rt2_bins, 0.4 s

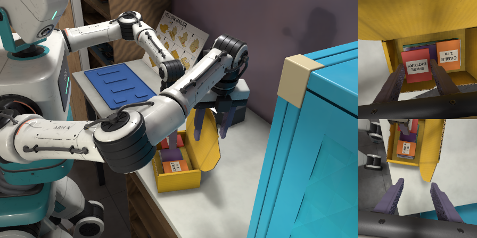R 515 -183 258, -3 21 -98, 100 0 -3, 60. L 448 21 90, 0 0 -100, 0 -100 0, 57. Base. Camera 285 -853 780, 17 81 -56, 98 -19 2

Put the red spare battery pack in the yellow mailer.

0 128 128 128 128 128 128 135 128 128 93 128 128 128 162 128 128 128
